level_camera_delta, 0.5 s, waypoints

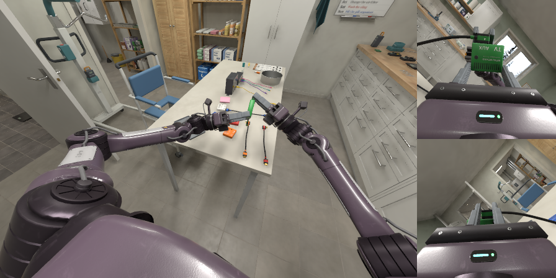R 185 282 503, -70 -37 61, 25 67 70, 25. L 146 331 451, 96 -27 -7, -25 -68 -69, 69. Camera 590, 0 71 70, 100 0 0

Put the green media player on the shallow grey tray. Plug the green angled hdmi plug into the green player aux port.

R499496504499498499475 L501494505500498499490
